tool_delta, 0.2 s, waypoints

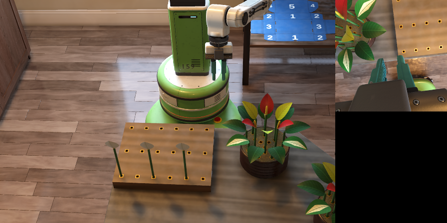R 85 1257 1425, -3 94 -35, -100 -1 6, 24. Base. Camera 2351, -6 71 71, 100 8 0

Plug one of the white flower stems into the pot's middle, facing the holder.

R501499501499499501500 B519514500
